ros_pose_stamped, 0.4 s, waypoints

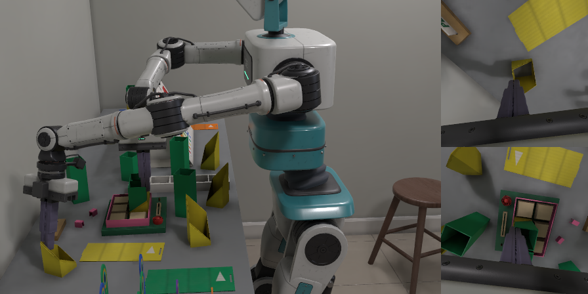R 440 22 104, 0 -1 -100, 100 2 0, 0. L 662 267 67, 12 23 -97, -88 48 0, 0. Base. Camera 294 1431 719, -5 -94 -34, -100 6 -2
right_pose: {position: {x: 0.4401, y: 0.0220, z: 0.1037}, orientation: {x: 0.701, y: 0.713, z: -0.002, w: 0.005}}
right_gripper: {position: 0.0002}
left_pose: {position: {x: 0.6617, y: 0.2668, z: 0.0674}, orientation: {x: -0.505, y: 0.853, z: 0.067, w: 0.112}}
left_gripper: {position: 0.0002}
base: {forward: 0.0000, left: 0.0000, turn_left: 0.000}

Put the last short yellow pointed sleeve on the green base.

right_gripper: {position: 0.0132}
left_pose: {position: {x: 0.6615, y: 0.2667, z: 0.0677}, orientation: {x: -0.505, y: 0.853, z: 0.066, w: 0.113}}
left_gripper: {position: 0.0000}
base: {forward: -0.0001, left: 0.0000, turn_left: 0.000}
